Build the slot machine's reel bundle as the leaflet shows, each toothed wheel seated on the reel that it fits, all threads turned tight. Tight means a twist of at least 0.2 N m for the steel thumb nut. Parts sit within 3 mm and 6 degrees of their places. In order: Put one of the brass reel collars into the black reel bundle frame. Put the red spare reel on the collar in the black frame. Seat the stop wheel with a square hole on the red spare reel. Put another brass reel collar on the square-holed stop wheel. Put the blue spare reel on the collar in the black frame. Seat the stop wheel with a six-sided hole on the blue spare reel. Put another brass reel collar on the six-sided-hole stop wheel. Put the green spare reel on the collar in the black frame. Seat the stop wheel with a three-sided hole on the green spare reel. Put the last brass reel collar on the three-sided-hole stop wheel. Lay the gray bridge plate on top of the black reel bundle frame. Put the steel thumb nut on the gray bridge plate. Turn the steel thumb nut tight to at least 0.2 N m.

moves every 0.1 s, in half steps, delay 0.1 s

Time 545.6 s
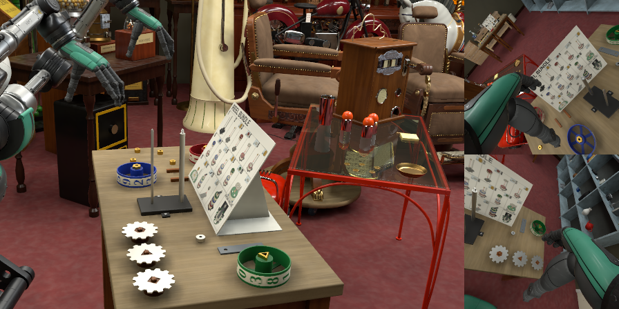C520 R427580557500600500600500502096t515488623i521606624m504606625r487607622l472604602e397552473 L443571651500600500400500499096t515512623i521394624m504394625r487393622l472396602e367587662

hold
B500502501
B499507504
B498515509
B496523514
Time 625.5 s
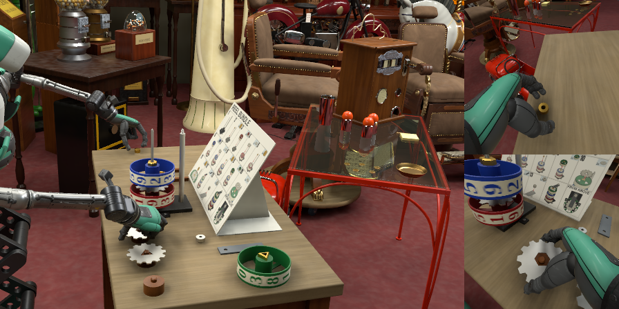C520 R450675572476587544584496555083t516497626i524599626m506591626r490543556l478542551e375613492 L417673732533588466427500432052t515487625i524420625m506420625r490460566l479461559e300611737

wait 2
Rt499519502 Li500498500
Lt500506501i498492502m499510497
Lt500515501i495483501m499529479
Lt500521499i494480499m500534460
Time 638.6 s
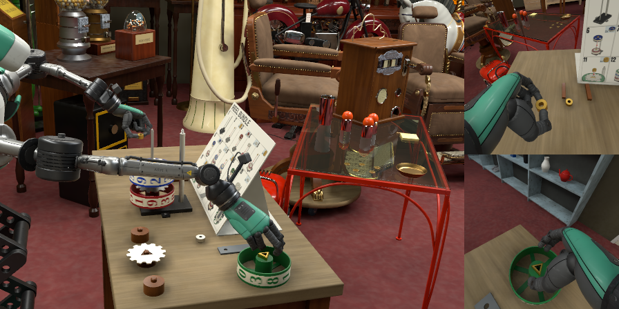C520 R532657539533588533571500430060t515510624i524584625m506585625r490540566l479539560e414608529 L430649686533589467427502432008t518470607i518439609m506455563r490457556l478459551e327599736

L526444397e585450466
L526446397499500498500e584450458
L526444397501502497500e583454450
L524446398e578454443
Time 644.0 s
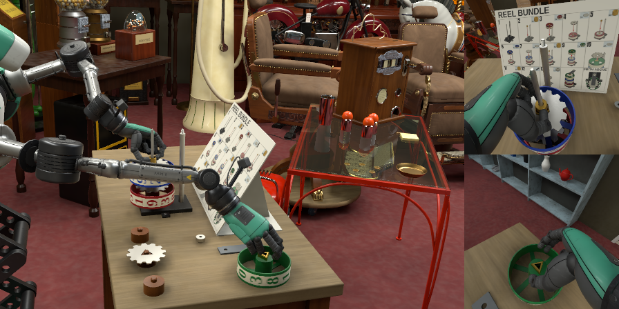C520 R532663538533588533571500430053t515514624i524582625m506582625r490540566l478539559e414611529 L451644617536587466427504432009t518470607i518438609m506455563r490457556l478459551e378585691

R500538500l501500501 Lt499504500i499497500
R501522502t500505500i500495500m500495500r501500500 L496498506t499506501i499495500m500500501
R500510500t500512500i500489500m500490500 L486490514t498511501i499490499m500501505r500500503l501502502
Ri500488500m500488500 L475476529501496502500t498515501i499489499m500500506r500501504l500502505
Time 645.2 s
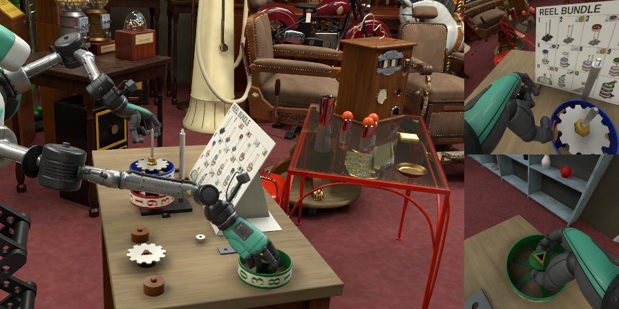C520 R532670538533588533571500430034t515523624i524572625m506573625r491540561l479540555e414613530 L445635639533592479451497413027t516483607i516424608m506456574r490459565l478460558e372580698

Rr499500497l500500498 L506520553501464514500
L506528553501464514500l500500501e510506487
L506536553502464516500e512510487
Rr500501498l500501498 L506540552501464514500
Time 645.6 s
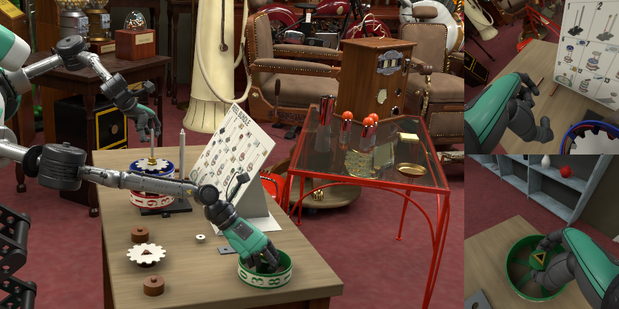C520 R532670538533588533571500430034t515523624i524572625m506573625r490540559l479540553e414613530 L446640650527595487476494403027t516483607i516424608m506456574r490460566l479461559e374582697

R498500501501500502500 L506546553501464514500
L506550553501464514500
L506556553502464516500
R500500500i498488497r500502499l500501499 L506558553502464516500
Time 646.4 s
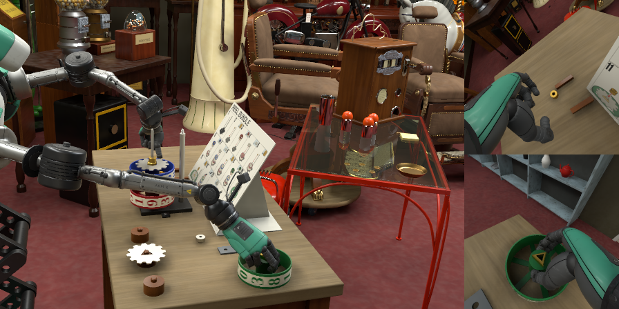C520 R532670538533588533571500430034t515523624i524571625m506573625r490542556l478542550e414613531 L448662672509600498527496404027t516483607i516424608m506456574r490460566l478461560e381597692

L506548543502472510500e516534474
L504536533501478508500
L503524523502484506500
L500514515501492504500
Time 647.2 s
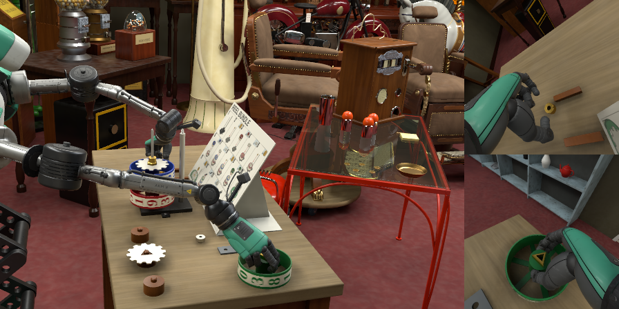C520 R532670538533588533571500430034t515523624i524571625m506572625r490542556l478542550e414613531 L449672682500600500546500411027t516483607i516424608m506456574r490460566l478461560e383604688

R500484500 L500500500
R497466503500498500500
R484442515500494500500
R464426527500490500500
R445422541502486499500e461454434 L497498499
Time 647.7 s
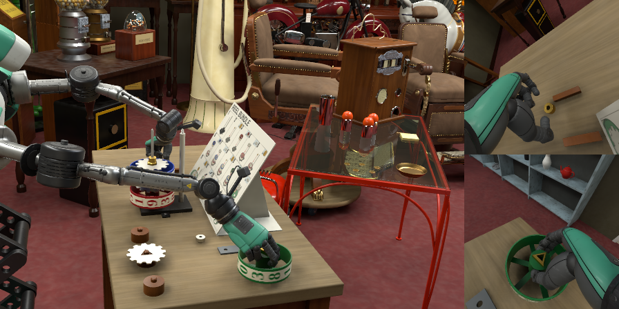C520 R530663540532589534573500431034t515523624i523571625m506573625r490542556l478542550e411608525 L449672682500600500546500411027t516483607i516424608m506456574r490460566l478461560e384604688

R434426550502482499500
R430430556500480500500t504523494r499501500
R430432556500480500500 L500500500500498500500
R430430556500480500500
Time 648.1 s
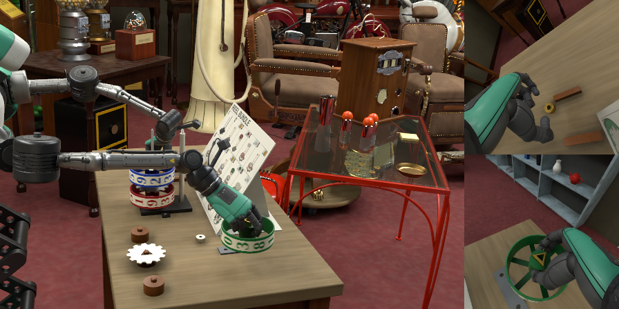C520 R517648550528588537580499440034t515523624i523571625m506572625r490543556l478542550e403602513 L449672681500600500546500411027t516483607i516424608m506456574r490460566l478461560e384605687

R430430556501480502500
R428430557501478502500 L498498501
R428430557503478501500
R428430557502480499500e476484482 Le502500499
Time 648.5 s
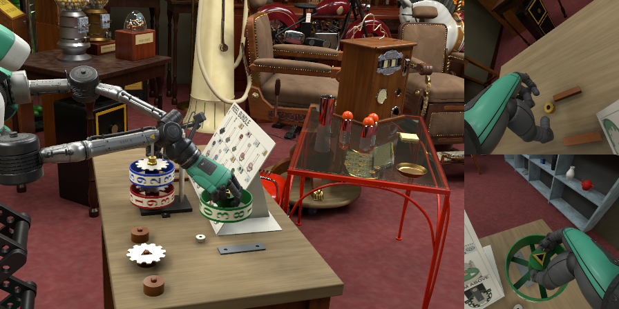C520 R502635561523588541588500452034t516523624i523571625m506572625r490543556l478542550e397600506 L449672681500600500547500412027t516483607i516424608m506456574r490460566l478461560e384605687

R430430558500480500500t501524493i499488497
R430430558500478500500
R428432557501478502500
R428432557501480502500
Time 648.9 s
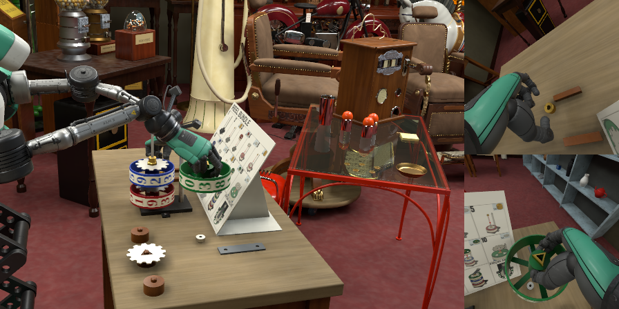C520 R488622573518588544593499465034t516523624i524571625m506572625r490543556l478542550e393598504 L449672682500600500547500412027t516483607i516424608m506456574r490460566l478461560e384605687

R429432559501480502500
R428436561500478500500
R424440563500478500500e497478503
R420446564500476500500e498476505
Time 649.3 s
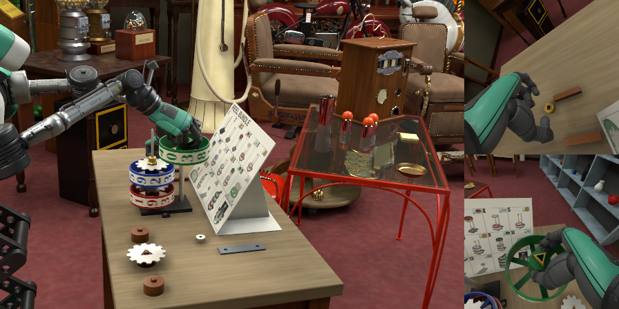C520 R473610585511588545598499478034t515523624i524571625m506572625r490543556l478542550e392594504 L449672681500600500547500412027t516483607i516424608m506456574r490460566l478461560e384605687

R418454565501476502500
R419468567501476502500
R421480566500478500500
R430494556500480500500
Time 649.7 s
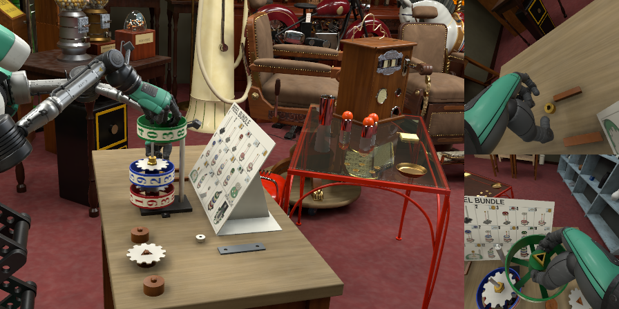C520 R456602598503588546600500493034t515523624i524571625m506572625r490543556l478542550e393591506 L449672682500600500547500412027t516483607i516424608m506456574r490460566l478461560e384605687

R441506547500482500500
R458512534503488501500
R472510522503492501500
R486506508
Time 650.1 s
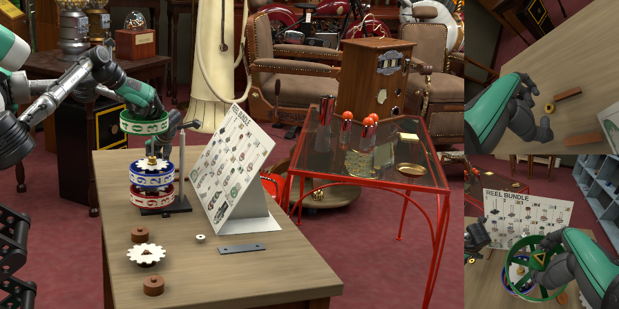C520 R445603606499588547600499504034t515523624i524571625m506572625r490543556l478542550e394591506 L449672682500600500547500412027t516483607i516424608m506456574r490460566l478461560e384605687

R496500501500498500500
hold
R500498500
R499498503
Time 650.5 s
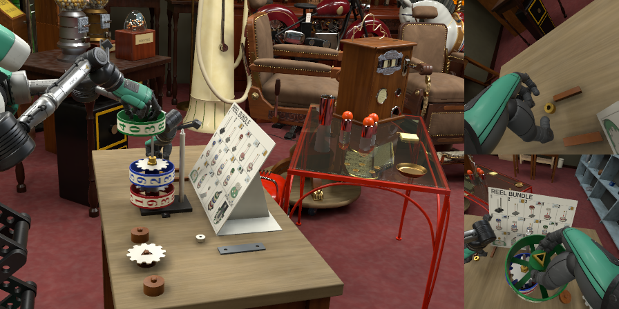C520 R444604607498588547600499505034t515523624i524571625m506572625r490543556l478542550e394591506 L449672681500600500547500412027t516483607i516424608m506456574r490460566l478461560e384605687

R505498513e506488510
R513498527497500499500e516478524
R521498541
R524502549497500497500
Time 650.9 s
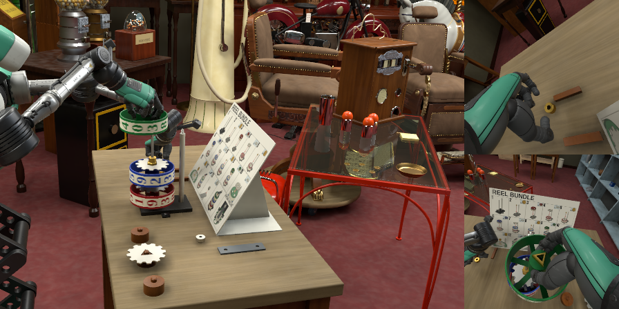C520 R447604612498589546600499505034t515523624i524571625m506572625r489543556l478542550e396588510 L449672681500600500547500412027t516483607i516424608m506456574r490460566l478461560e384605688

R522504543
R514510531497500499500
R508512514
R501516504
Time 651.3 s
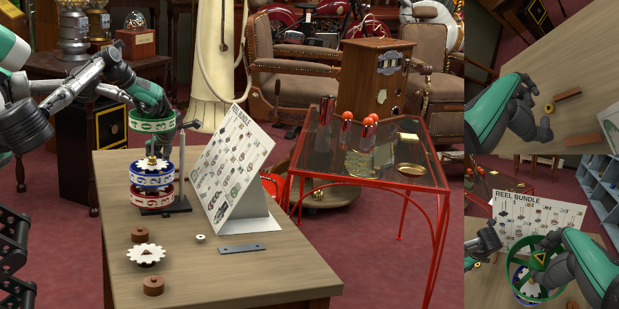C520 R450606619499590544600499505034t515523624i524571625m506572625r490543556l478542550e401586516 L449672682500600500547500412027t516483607i516424608m506456574r490460566l478461560e384605688

R497520499
R497524499
R500538500
R500554500
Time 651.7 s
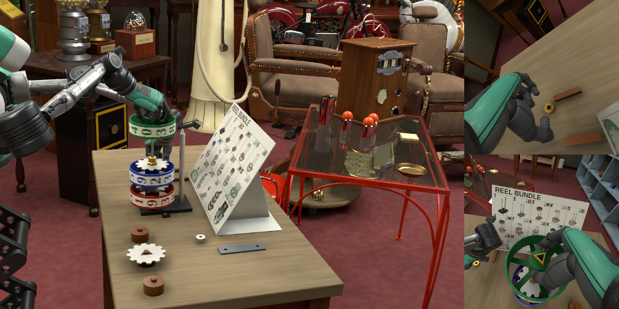C520 R450612619499590544600498505034t515523624i524571625m506572625r489543556l478542550e401588515 L449672682500600500547500412027t516483607i516424608m506456574r490460566l478461560e384605688

R500566500e498516490
R500566500
R500552500t503524493m499488495
R500540500
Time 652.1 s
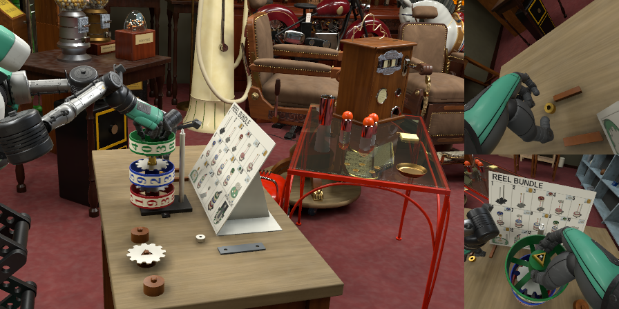C520 R450625619499590545600499506034t515523624i524571625m506572625r489543556l478542550e401592513 L449672681500600500547500412027t516483607i516424608m506456574r490460566l478461560e384605688

R500526500
R500518500
R499508498
hold
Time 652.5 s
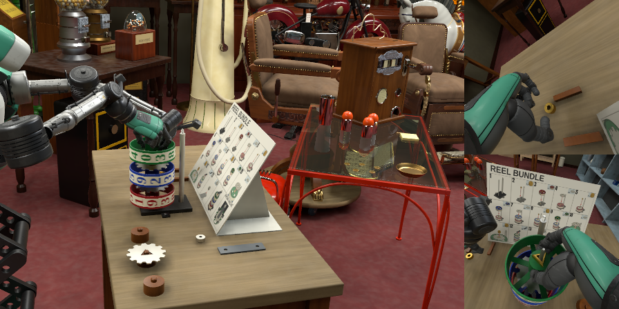C520 R450629619499589545600499506034t516522624i524571625m505571624r490543556l478542550e401593513 L449672681500600500547500412027t516483607i516424608m506456574r490460566l478461560e384605688

R500500500
hold
Rt501518496i499491498m500492498
Rt500506499i500497499m500497499
Rt500499500i500501500m500501500
Rt500499500i500501500m500501500
Rt500499500i500502500m500502500
Rt500498500i500502500m500502500
Rt500494500i500506500m500506500r500499501l500499501
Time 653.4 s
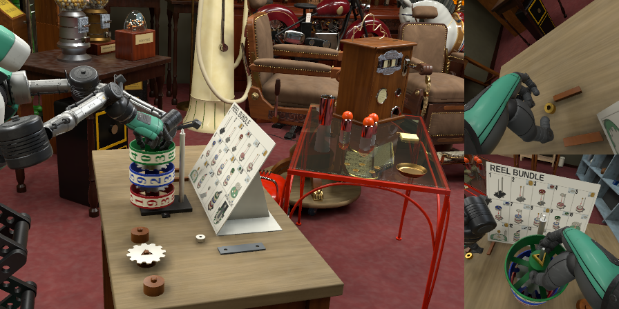C520 R450629619499590545600499506039t516519624i524573625m505574625r489543556l478542550e401593513 L449672682500600500547500412027t516483607i516424608m506456574r490460566l478461560e384605687

Rt499489499i500511500m500511500r500500503l501497503
Rt499485500i500515501m501516501r500499505l500499504
Rt499485500i500516500m501516500r501497505l501499503
Rm501510500r500498505l501500506
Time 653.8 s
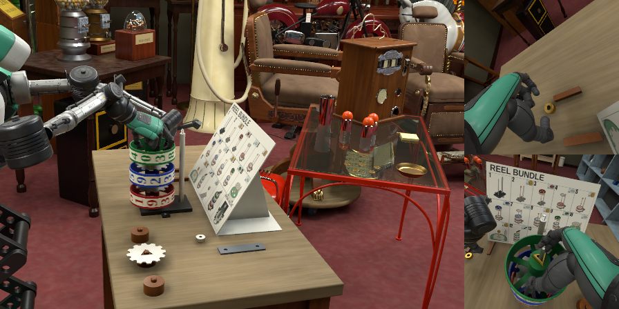C520 R450629619499590545600499506070t515505624i524589626m506589626r490541561l478540554e401593513 L449672682500600500547500412027t516483607i516424608m506456574r490460566l478461560e384605687

Rr500499504l501499504
R502500499500502500500m500505500r500501503l500500504
Rm500505500r500500502
Rm499506500
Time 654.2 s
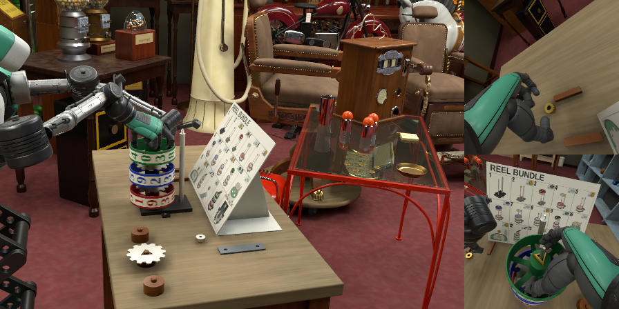C520 R450629619499590545600498505079t515499624i524594625m507592626r490540565l478539559e401593513 L449672682500600500547500412027t516483607i516424608m506456574r490460566l478461560e384605688

hold
Rm499506499
R504500499500500500500m499506499
R504498499m499507499
R504486499
R503470497t500498500i500502500m500509499
R502452484t500493500i500507500m500515499
